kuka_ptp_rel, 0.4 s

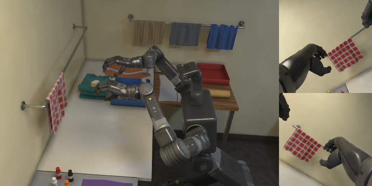R joints 136 28 -78 105 51 -81 72, 536 -29 452, 71 10 -70, 69 10 72, 40, tips 15 20 124, 21 74 125, 4 74 125, -12 75 121, -28 77 109. L joints 149 53 -94 112 62 -63 62, 535 186 453, 71 -9 -69, -69 9 -72, 40, tips 15 -19 124, 21 -75 125, 4 -75 125, -12 -75 122, -27 -77 109. Torso joints 183. Base. Camera 325 1351 1246, 3 -83 -55, -100 -6 4

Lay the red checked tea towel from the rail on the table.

R: PTP_REL {A1 -1.45, A2 -1.30, A3 -0.58, A4 -4.05, A5 -1.78, A6 2.74, A7 -1.68}
R: GRIP(39.4)
L: PTP_REL {A1 -2.06, A2 -1.51, A3 -0.18, A4 -4.13, A5 -0.81, A6 2.36, A7 -1.81}
L: GRIP(40.0)
